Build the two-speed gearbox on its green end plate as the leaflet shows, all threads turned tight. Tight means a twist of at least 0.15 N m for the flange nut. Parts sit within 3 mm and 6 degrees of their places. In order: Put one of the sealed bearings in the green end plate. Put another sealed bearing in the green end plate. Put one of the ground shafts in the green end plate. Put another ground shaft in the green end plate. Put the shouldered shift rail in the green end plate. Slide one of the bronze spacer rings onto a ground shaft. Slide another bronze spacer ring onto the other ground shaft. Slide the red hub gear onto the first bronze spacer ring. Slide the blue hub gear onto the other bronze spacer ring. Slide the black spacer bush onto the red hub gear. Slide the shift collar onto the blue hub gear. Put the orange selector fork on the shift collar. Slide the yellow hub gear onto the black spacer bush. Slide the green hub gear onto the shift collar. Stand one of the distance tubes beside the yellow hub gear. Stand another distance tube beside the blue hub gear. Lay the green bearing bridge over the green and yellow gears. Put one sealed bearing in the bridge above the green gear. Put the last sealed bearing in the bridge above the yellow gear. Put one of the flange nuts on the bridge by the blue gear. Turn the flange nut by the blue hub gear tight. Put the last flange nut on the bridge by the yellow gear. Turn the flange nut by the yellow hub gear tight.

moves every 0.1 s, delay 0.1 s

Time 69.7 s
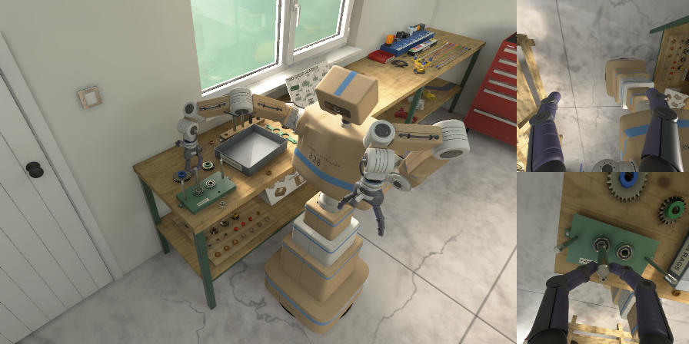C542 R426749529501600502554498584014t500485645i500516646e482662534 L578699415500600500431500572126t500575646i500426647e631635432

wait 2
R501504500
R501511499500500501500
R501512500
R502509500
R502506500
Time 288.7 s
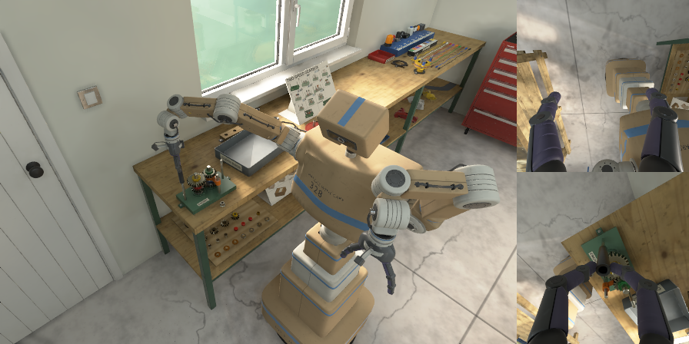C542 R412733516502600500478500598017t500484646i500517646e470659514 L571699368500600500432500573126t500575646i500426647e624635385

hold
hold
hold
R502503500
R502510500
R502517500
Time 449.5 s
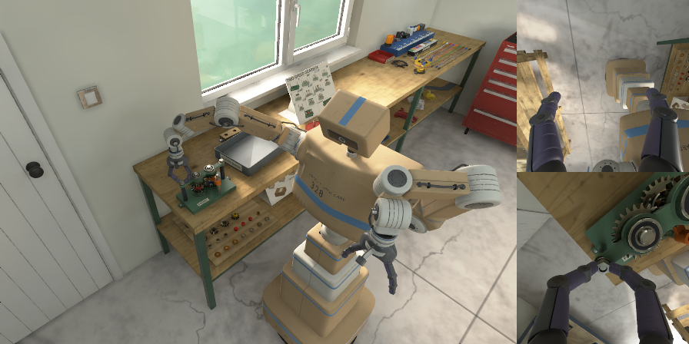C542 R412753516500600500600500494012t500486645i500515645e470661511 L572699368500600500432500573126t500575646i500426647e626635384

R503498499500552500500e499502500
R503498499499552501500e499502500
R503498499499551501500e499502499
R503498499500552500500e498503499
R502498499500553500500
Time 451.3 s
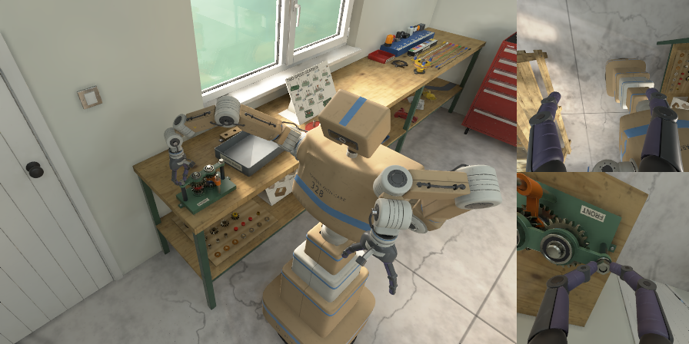C542 R412753516500600500452500412016t500484646i500516646e470661512 L572699368500600500432500573126t500575646i500426647e626635384

Ri500503500
Rt500498500
Rt500498501i500502501
R501498501500492500500t500498501
R502498500500479500500
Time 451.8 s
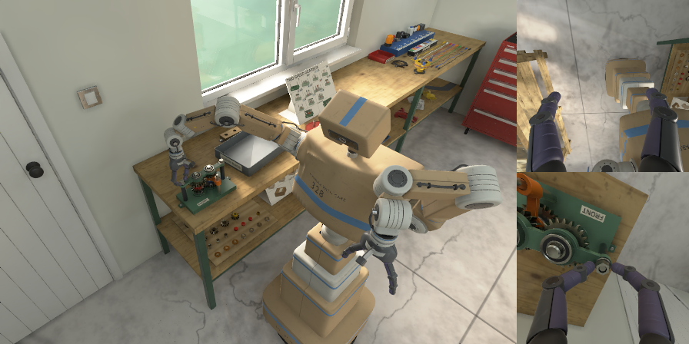C542 R412753516500600500454500411025t500479646i500520646e470661512 L572699368500600500432500573126t500575646i500426647e625635384

R502498500500465501500t500499500
R501498500500455501500t500499500i500501500
R501498500500450500500
R502498500500448500500
R502498500500449500500
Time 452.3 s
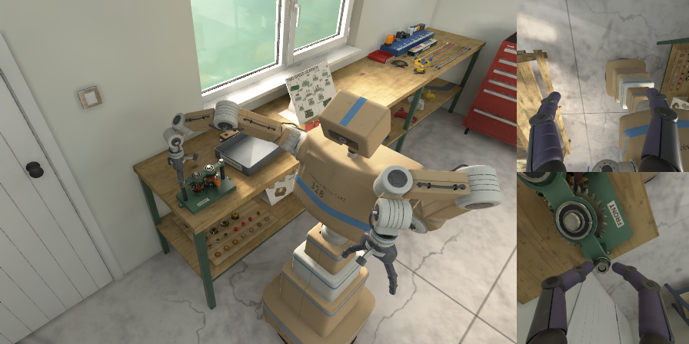C542 R412753516500600500528500404027t500478646i500522646e469663510 L572699368500600500432500573126t500575646i500426647e625635384

R502498500501448500500
R502498500501448500500
R502499500500448500500
R502499500500448500500
R502498500500448500500
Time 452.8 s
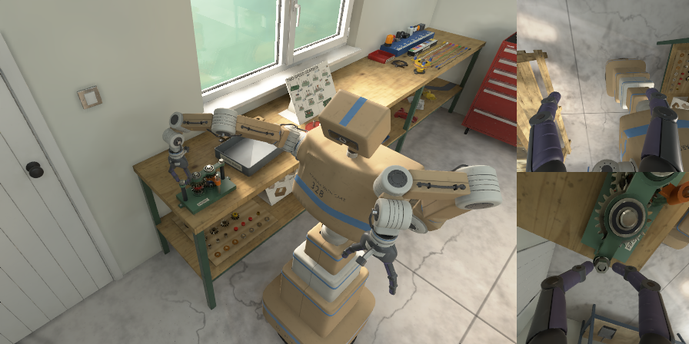C542 R412753516500600500595500470027t500478646i500522646e468668506 L572699368500600500432500573126t500575646i500426647e625635384

R502498500500448500500
R502498501500448500500e498503502
R502498500500449500500e500499502
R502498500500448500500e499501502
R502499500500447500500e499501502
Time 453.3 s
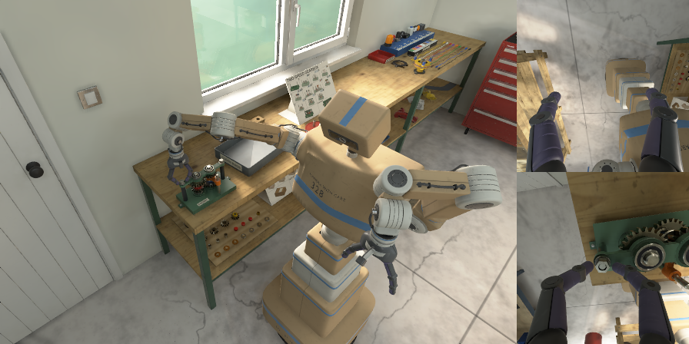C542 R412753516500600500578500562027t500478646i500522646e466671506 L572699368500600500432500573126t500575646i500426647e626635384

R502499500500447500500
R502498500500447500500e500501500
R501498500500447501500
R502498500500448501500e500500500
R502498500501448500500e500499501
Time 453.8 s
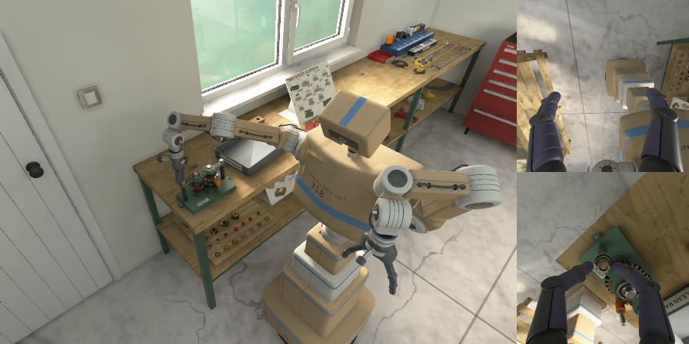C542 R412753516500600500491500600027t500478646i500522646e466672506 L572699368500600500432500573126t500575646i500426647e626635384

R502498500500448500500e499500503
R502499500500448500500e499501501
R502499500500448500500e500502500
R502498500500447500500e500501501
R502498500500453500500
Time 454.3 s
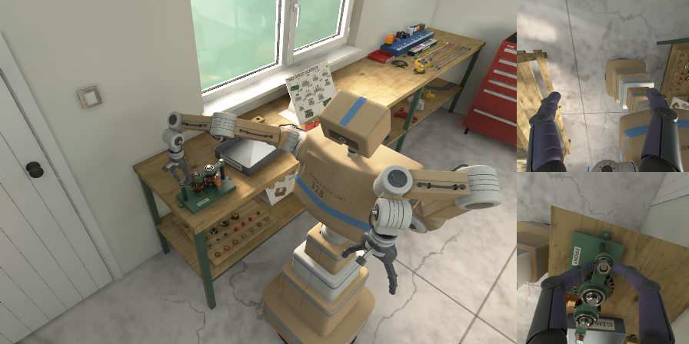C542 R412753516500600500412500547027t500478646i500522646e466671506 L572699368500600500432500573126t500575646i500426647e626635384

R502498500500460500500e499502501
R502498500500472500500
R502498500500488500500
hold
hold
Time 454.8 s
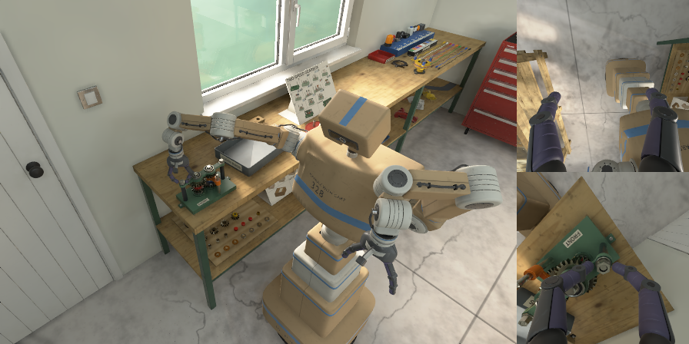C542 R412753516500600500400500497027t500478646i500522646e466672506 L572699368500600500432500573126t500575646i500426647e626635384

R502498500500500500500
Rt500505500i500495500
hold
Rt500505500
Rt500505500i500495500
Rt500502500i500498500
Rt500512495i500482492
Rt500524487i500465480
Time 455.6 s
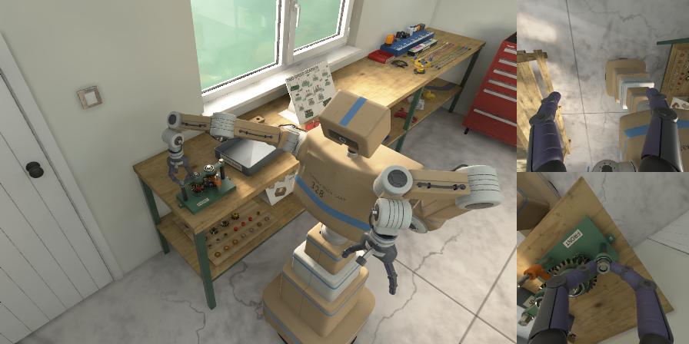C542 R412753516500600500400500497016t500484646i500517647e466672506 L572699368500600500432500573126t500575646i500426647e626635384

Rt500531481i500456470
R502498500500507501500
R502498500500521501500t500531481i500456469
R502498500500535500500e503491504
R502498500500545500500
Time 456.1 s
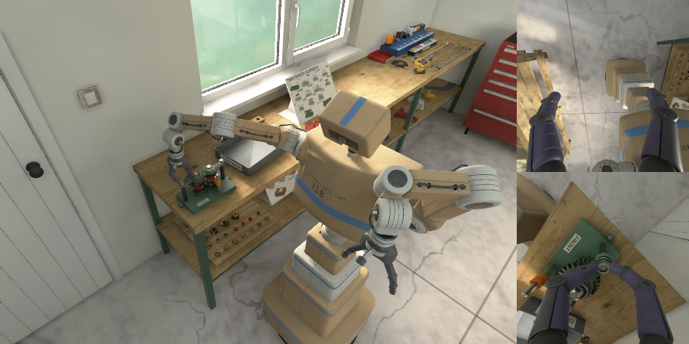C542 R412753516499600500402499518012t500486645i500515646e466671505 L572699368500600500432500573126t500575646i500426647e626635384

R502498500500550500500
R502498500500551500500
R503498500499553500500
R503498500499552500500
R503498500500551500500
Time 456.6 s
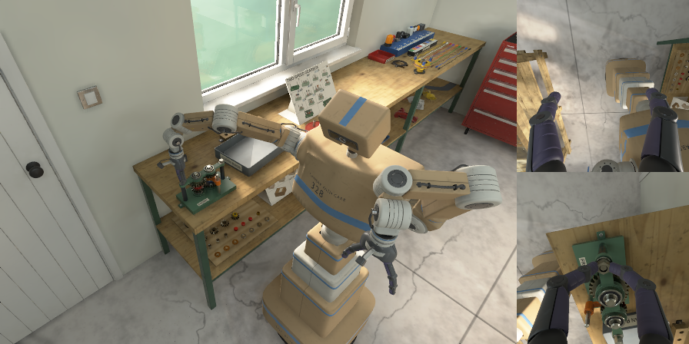C542 R412753516499600500458500591012t500486645i500515646e469665508 L572699368500600500432500573126t500575646i500426647e626635384

R503498500500552500500
R503498500499553500500
R503498500499553500500
R503498500499552500500e501498504
R504498500499552500500e499501501
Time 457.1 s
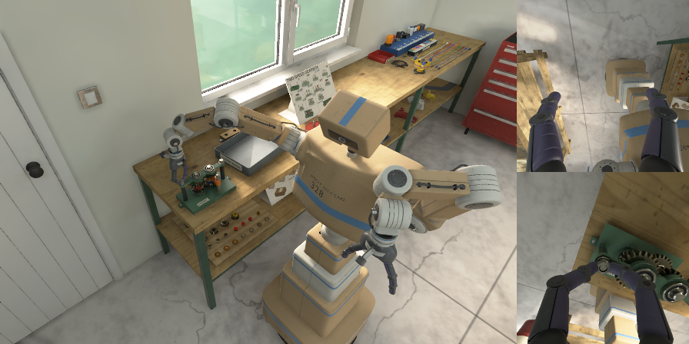C542 R412753516500600500553500585012t500486645i500515646e470662511 L572699368500600500432500573126t500575646i500426647e626635384

R504498500500552500500e499502499
R503498500500552500500e499502500
R503498499500553500500e499502501
R503498499499551500500e499502500
R503498499499552501500e499502499
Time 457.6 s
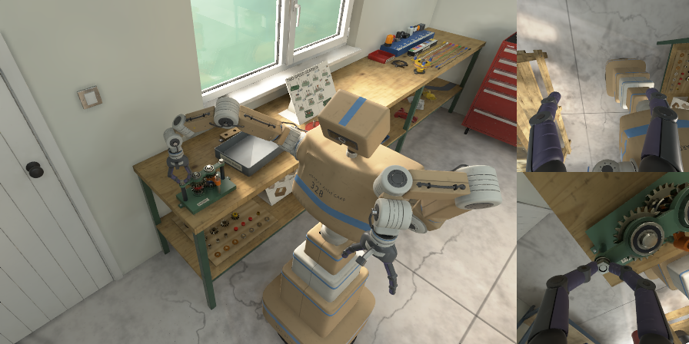C542 R412753516500600500600500502012t500486645i500514645e470661511 L572699368500600500432500573126t500575646i500426647e626635384

R503498499500551500500e499502499
R503498499500551500500e499502500
R503498499500552500500e499502500
R503498499500552500500e499503500
R503498499499553500500e498504499
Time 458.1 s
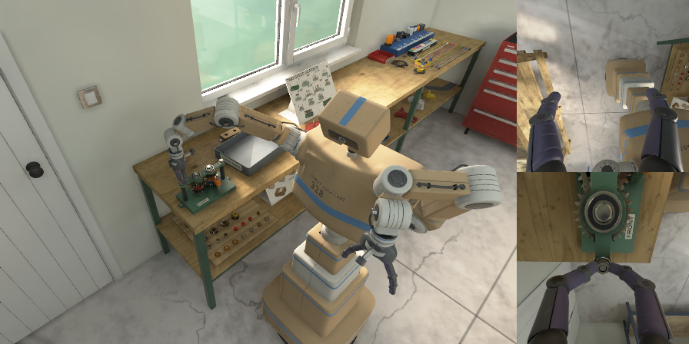C542 R412753516500600500558500418012t500486645i500514645e470661511 L572699368500600500432500573126t500575646i500426647e626635384

R503498499499552501500
R502498499500552500500e499501501
R502498499500547500500e498503500
R502498499500539500500
R502498499500528500500
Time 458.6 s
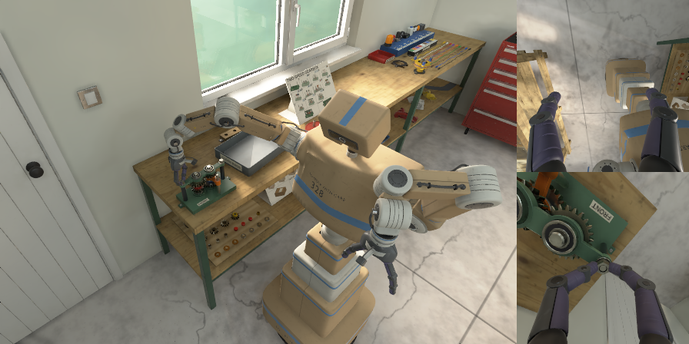C542 R412753516500600500468500405012t500486645i500514645e470661511 L572699368500600500432500573126t500575646i500426647e626635384

R502498500500513500500
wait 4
Rt500517492i500475488
Rt500499500i500499500
Rt500498500i500502500
Rt500496500i500503500
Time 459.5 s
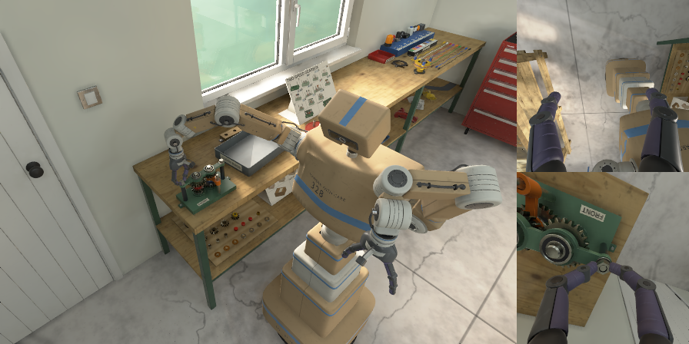C542 R412753516500600500451500413015t500484645i500516646e470661512 L572699368500600500432500573126t500575646i500426647e626635384

R502498500t500497500i500503500
hold
Rt500498500i500502500
Rt500498500i500502500
R501498500500492500500t500498500i500502500
R502498500500479500500t500498501i500502501
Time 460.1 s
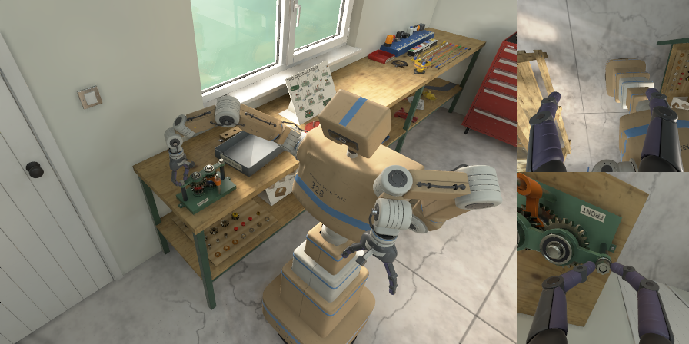C542 R412753516500600500452500412023t500480645i500519646e470661512 L572699368500600500432500573126t500575646i500426647e625635384

R502498500500465500500
R501498500500455500500
R501498500500450500500
R502498500500448500500
R502498500500448500500
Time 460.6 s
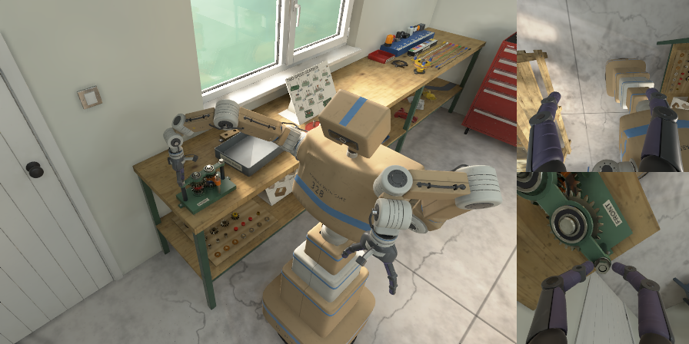C542 R412753516500600500517500402027t500478646i500522647e469663510 L572699368500600500432500573126t500575646i500426647e625635384

R502499500500448500500
R502499500500448500500
R502498500500449500500
R502498500500448500500
R502498500500447500500
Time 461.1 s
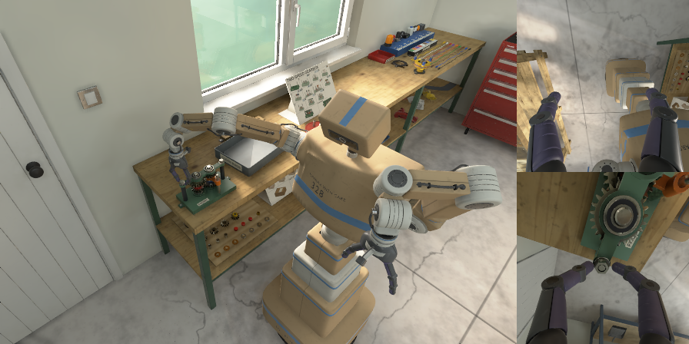C542 R412753516500600500591500460027t500478646i500522647e468668507 L572699368500600500432500573126t500575646i500426647e625635384

R502498500500448500500
R502498500500449500500e498506499
R502499500500448500500e499502501
R502499500500449500500e499500502
R501498500500449500500e500500502
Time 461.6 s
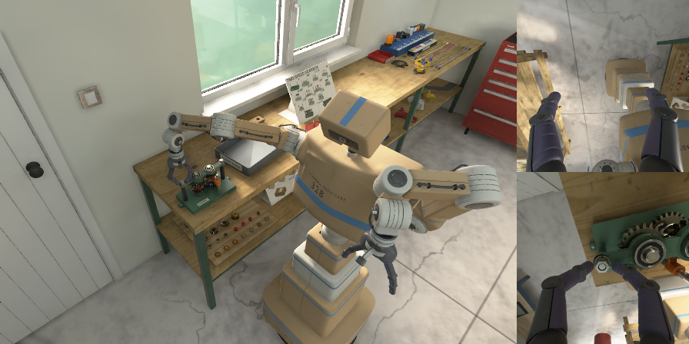C542 R412753516500600500584500555027t500478646i500522647e466672505 L572699368500600500432500573126t500575646i500426647e626635384

R502498500500448500500
R502498500500448500500e499502501
R502498500500447500500e500499501
R502498500500449500500e500500500
R502498500500448501500e499501500
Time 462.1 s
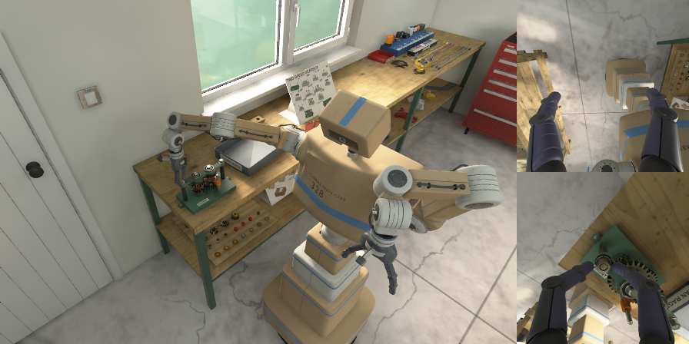C542 R412753516500600500501500600027t500478646i500522647e466671506 L572699368500600500432500573126t500575646i500426647e626635384

R502498500500448500500e500501500
R502499500500447500500e500501501
R501499500500448500500e499503501
R502498500500447500500e499502501
R502498500500452500500e500500501
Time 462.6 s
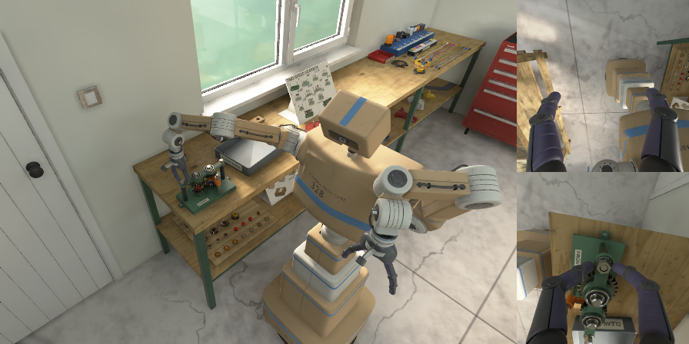C542 R412753516500600500417500556027t500478646i500522647e466672506 L572699368500600500432500573126t500575646i500426647e625635384

R502498500500460500500
R502498500500473500500e499502501
R502499500500487500500
R502498500
hold
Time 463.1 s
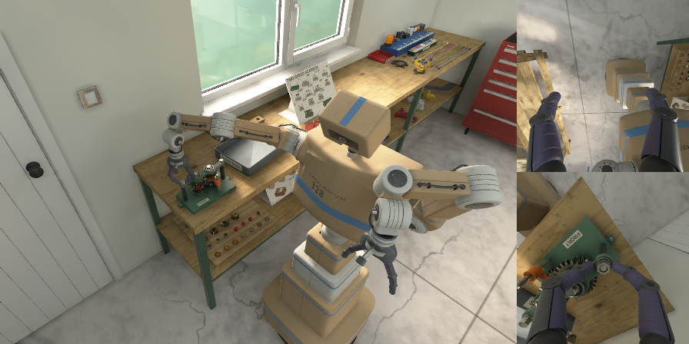C542 R412753516500600500400500497027t500478646i500522647e466672506 L572699368500600500432500573126t500575646i500426647e626635384

hold
Rt500505500i500494500
hold
Rt500505500i500494500
Rt500503500i500497500
Rt500508497i500487495
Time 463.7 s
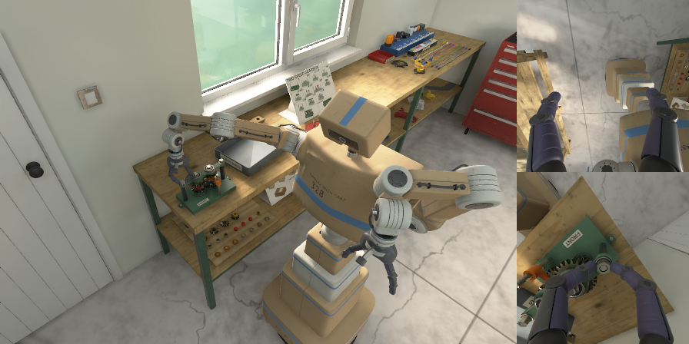C542 R412753516500600500400500497017t500483646i500517647e466672506 L572699368500600500432500573126t500575646i500426647e626635384

Rt500519490i500470484
Rt500528484i500458472
Rt500526486i500461475
R502497500500507500500t500527484i500458472
R502497500500521500500t500528483i500457470
R502498500500534500500
